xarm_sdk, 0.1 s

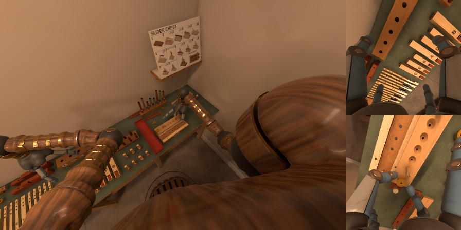R 597 -326 848, 1 6 -100, 99 -12 0, 42, tips 0 -34 182, 146 0 157, 0 27 179, -145 0 159. L 537 543 979, 0 0 -100, 0 -100 0, 195, tips 0 110 179, 110 0 179, 0 -110 179, -110 0 179. Base. Head -25 56. Camera 102 -28 1715, 50 -24 -83, -42 -91 0
right.set_servo_cartesian([597.2, -326.3, 848.2, 179.8, -3.7, 83.2])
right.set_gripper_position(182)
right.move_thumb(0.0, -34.5, 181.7)
right.move_index(146.2, 0.0, 157.5)
right.move_middle(-0.1, 26.9, 178.6)
right.move_ring(-145.0, 0.1, 158.6)
left.set_servo_cartesian([536.6, 542.9, 979.0, 179.9, 0.1, 0.0])
left.set_gripper_position(850)
left.move_thumb(0.0, 109.7, 178.8)
left.move_index(109.8, 0.0, 178.8)
left.move_middle(0.0, -109.8, 178.8)
left.move_ring(-109.8, 0.0, 178.8)
base.move(0.0, 0.0, 0.0)
head.move(-25.1, 56.2)

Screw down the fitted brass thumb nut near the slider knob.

right.set_servo_cartesian([594.3, -327.5, 853.5, 179.8, -4.0, 89.3])
right.set_gripper_position(153)
right.move_thumb(0.0, -28.3, 179.1)
right.move_index(146.1, 0.0, 157.6)
right.move_middle(-0.1, 26.9, 178.5)
right.move_ring(-146.1, 0.1, 157.8)
left.set_servo_cartesian([536.3, 541.3, 980.0, 180.0, 0.1, 0.0])
base.move(0.0, -0.5, -0.1)
head.move(-25.0, 56.2)
